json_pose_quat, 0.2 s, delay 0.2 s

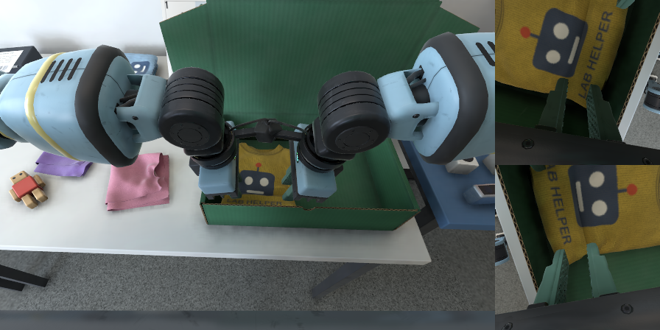R 431 -77 863, 10 19 -98, 100 -3 10, 22. L 435 23 864, 10 -19 -98, -100 0 -10, 22. Base. Head 0 54. Camera 201 0 1259, 58 0 -81, 0 -100 0
{"right": {"position": [0.431, -0.077, 0.863], "rotation": [0.035, -0.709, -0.697, -0.104], "gripper": 0.022}, "left": {"position": [0.435, 0.023, 0.864], "rotation": [0.033, 0.701, -0.705, 0.102], "gripper": 0.022}, "base": [0.000, 0.000, 0.000], "head": [0.001, 0.950]}

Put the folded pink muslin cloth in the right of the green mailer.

{"right": {"position": [0.440, -0.080, 0.877], "rotation": [0.025, -0.708, -0.697, -0.114]}, "left": {"position": [0.445, 0.026, 0.879], "rotation": [0.018, 0.701, -0.703, 0.116]}}
